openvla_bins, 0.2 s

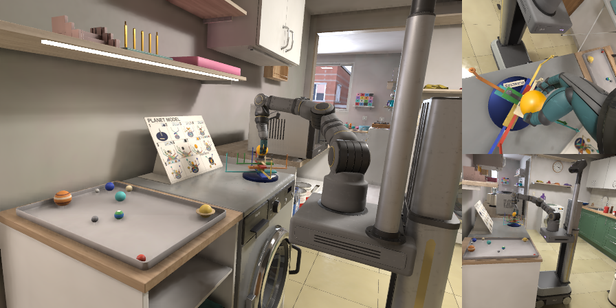R 148 -26 1298, -2 84 54, -7 54 -84, 46, tips 13 10 104, 19 69 105, 3 70 105. Base. Camera 348, 5 -98 -18

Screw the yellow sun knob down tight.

127 128 128 124 211 145 99 128 128 128 128 128 128 128 128 128 128 128 128
